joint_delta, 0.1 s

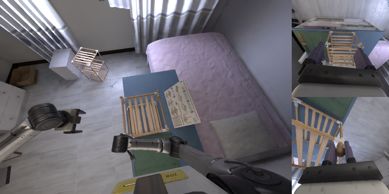R joints 10 -4 -73 105 10 -112 -141, 195 125 352, -1 0 -100, -61 79 0, 24. L joints 38 74 -49 136 75 -90 139, 337 322 544, 1 -5 -100, 99 -14 1, 84. Torso joints 721. Base. Camera 215 -10 1064, 36 -6 -93, -17 -98 0

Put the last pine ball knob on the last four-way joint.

R565486476456563523472476 L499500500500500501500500
